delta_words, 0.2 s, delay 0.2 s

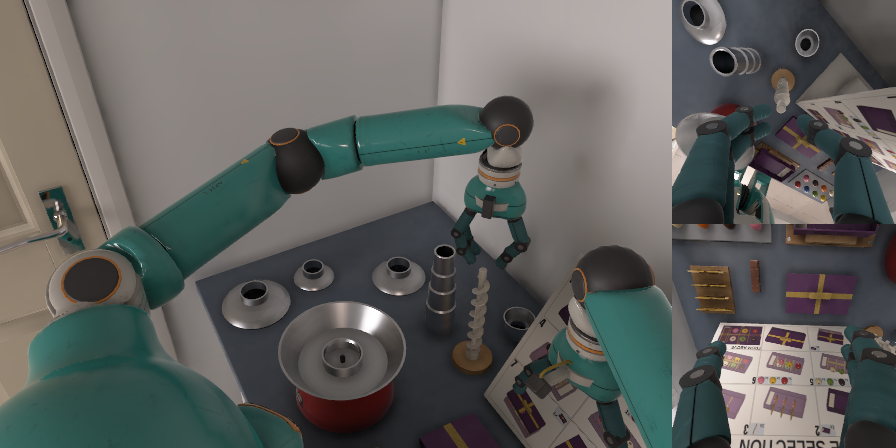R 250 678 456, 0 100 0, -50 0 87, 126, tips 0 -75 146, 12 74 147, -12 74 147. L 205 668 755, -1 100 -1, 88 0 -48, 28, tips 0 23 146, 12 -22 147, -12 -22 147. Base. Camera 924, -3 62 79, 100 5 0

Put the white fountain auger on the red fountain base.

R right 0 L down 32 away 1 open 1t500500500i500499500m500499500 B500500500
